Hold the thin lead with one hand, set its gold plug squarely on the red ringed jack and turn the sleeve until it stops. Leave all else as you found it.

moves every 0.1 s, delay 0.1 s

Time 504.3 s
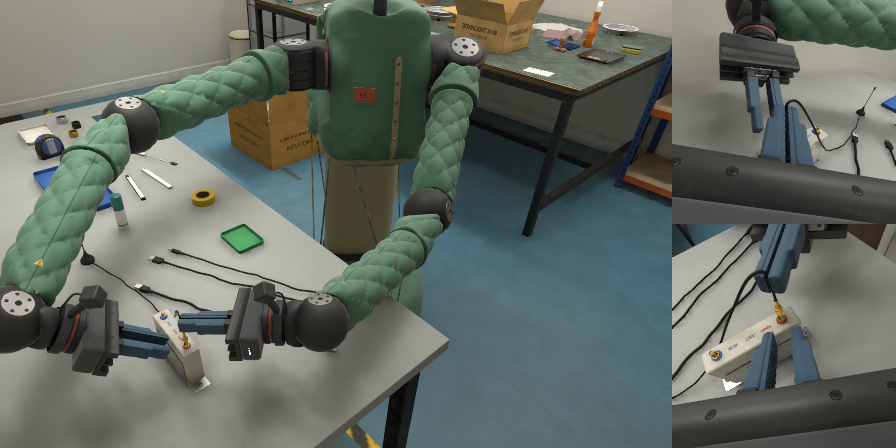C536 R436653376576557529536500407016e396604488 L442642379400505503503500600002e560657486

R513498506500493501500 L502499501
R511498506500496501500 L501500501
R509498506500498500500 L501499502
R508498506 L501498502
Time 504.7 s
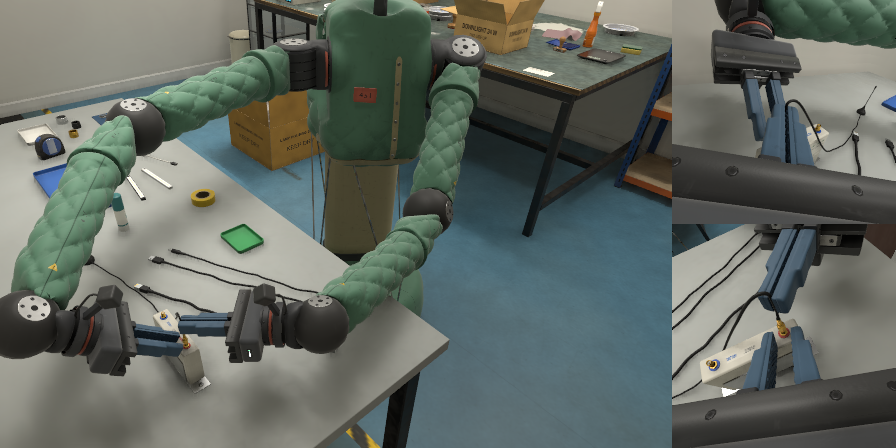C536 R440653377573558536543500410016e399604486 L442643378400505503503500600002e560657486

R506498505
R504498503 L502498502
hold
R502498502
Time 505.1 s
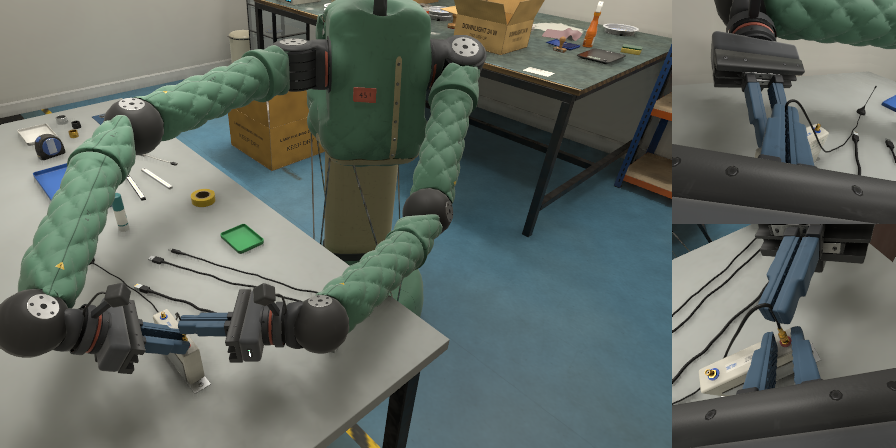C536 R442653379573557536544500410016e398604486 L442643379400505503503500600002e560657487

hold
hold
R501498502500502500484
R501498501500506500500
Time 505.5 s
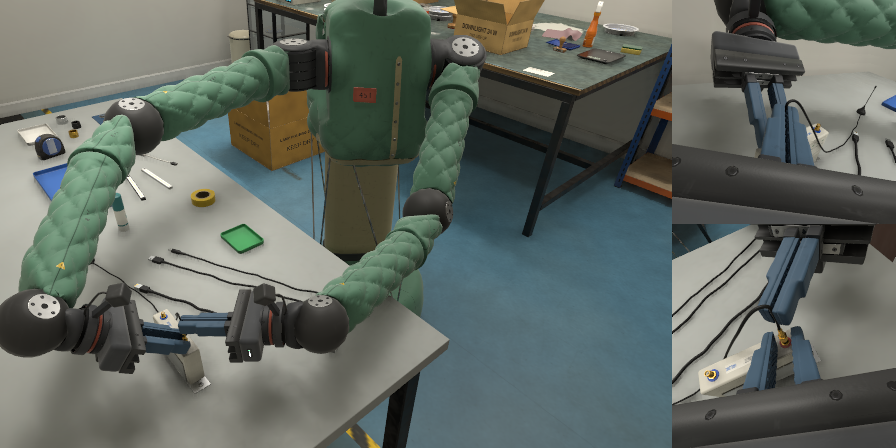C536 R443653379574557536544500410016e398604486 L442643379400505503503500600002e560657487

R500498501500512500500e492503506
R500497501500520500500
R500498501500530500500
R500498501500538501500 L501498501
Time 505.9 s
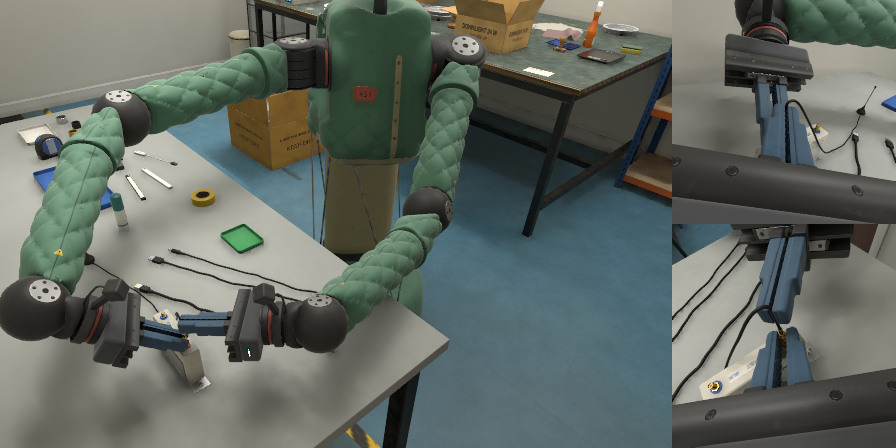C536 R442653379580557519524500403008e390603493 L442643379400505503503500600002e560657487

R499498501500543501500e453495546
R500498501501542500500
R500497501501535499500
R501497501501526499510 L502499501
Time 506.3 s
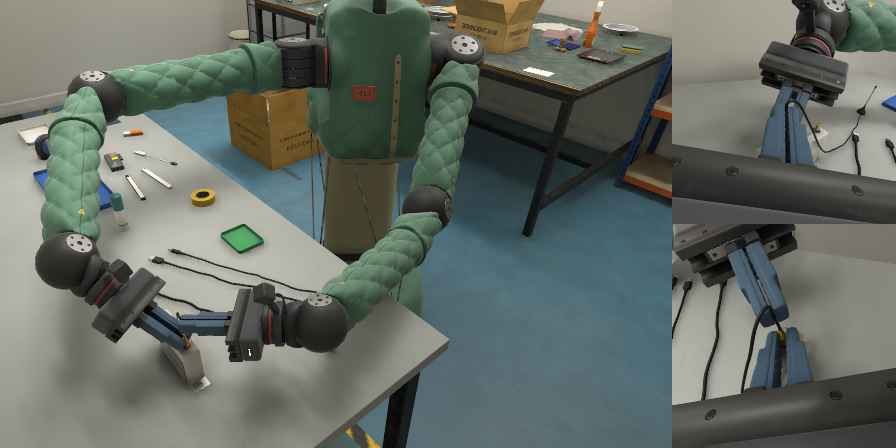C536 R443653378575557468462499408008e367599516 L442643379400505503503500600002e559656487

R501497501501512500508
R501497501500498500500
R501498501500482500500e518510477 L502497502
R499499503501470500500 L500497502
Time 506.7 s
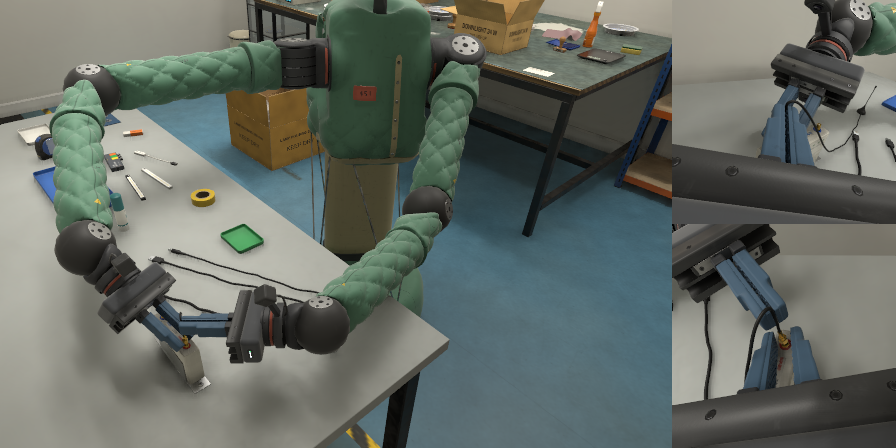C536 R443653378573557464456500410016e365598519 L442643378400505503503500600002e560656487

R502498502501460500500e548508446 L502498502
R502498502500456500500
R504496502500455500500e574510432 L503498502
R502499502500458500500e581515435
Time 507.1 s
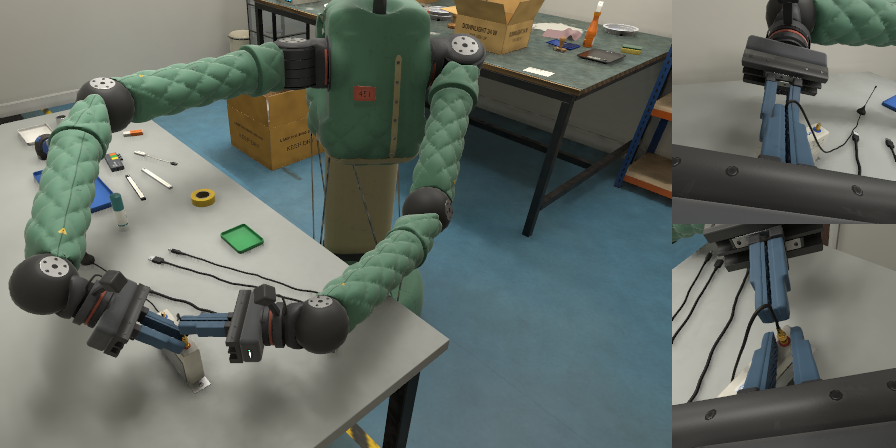C536 R442653378581558507509500400016e379600503 L442643378400505503503500600002e560656487

R502496502500469500485
R502497503500488500500 L501497502500500500500
R500497504500504501500
R501497502500515501500
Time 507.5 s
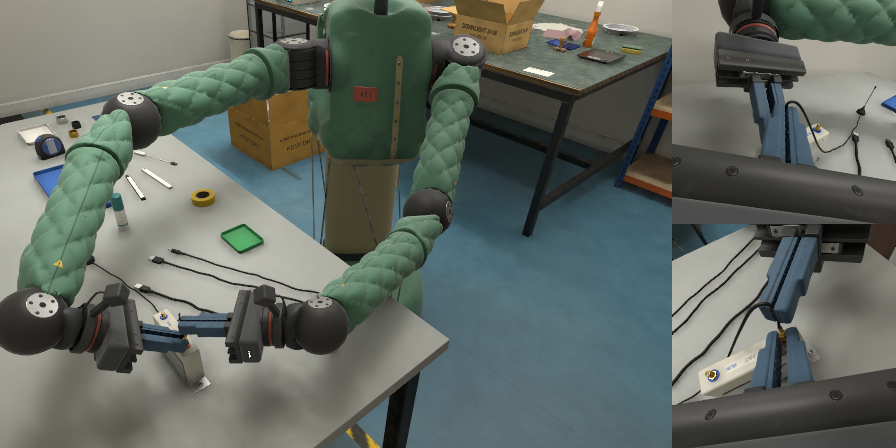C536 R442653379575557533540500409008e397602487 L442643378400504503503500600002e559657487

R502497501500525501500
R503498501500534500500e459498533
R502498501500541500500
R502498501501543500500
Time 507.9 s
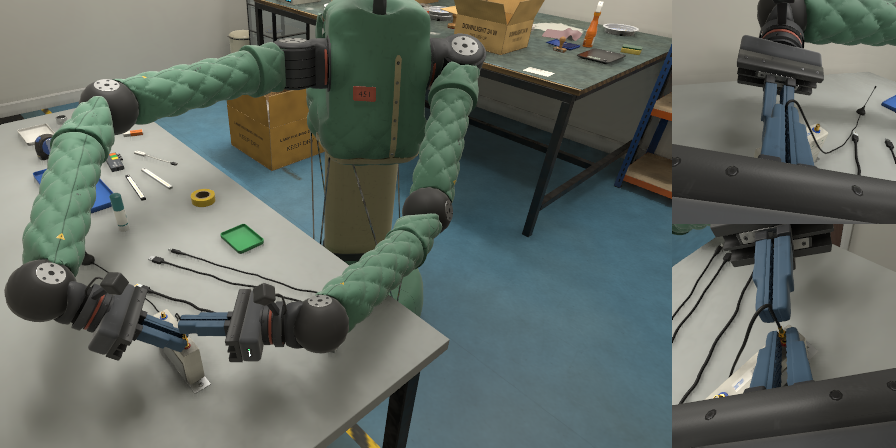C536 R442653379581558495495499400008e376598505 L442643379400505503503500600002e560656487

R502497501501538500500
R501497501501530499500 L501498501
R502497501500519499510
R502497501500506499508 L501498501
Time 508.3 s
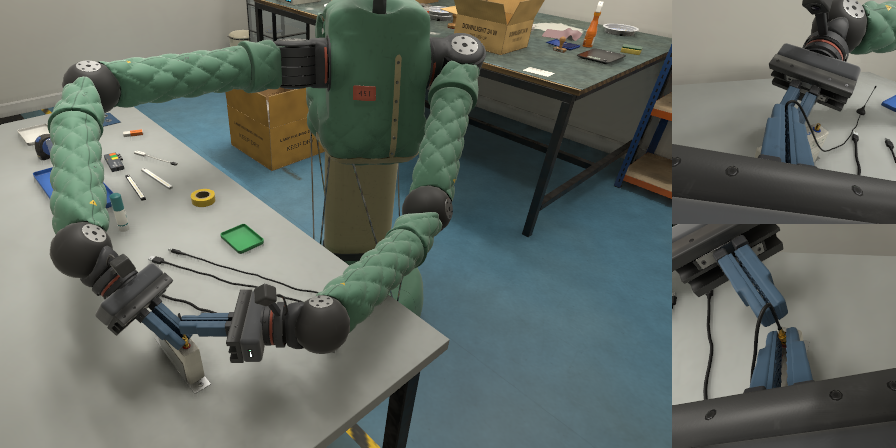C536 R442653378573558463454500411008e367595517 L442643378400505503503500600002e560656487

R502497501501490500500e513508482
R500499502501476500500 L501498502
R500498502500465500500e538510455 L500498503
R500498502500458500500e554507442
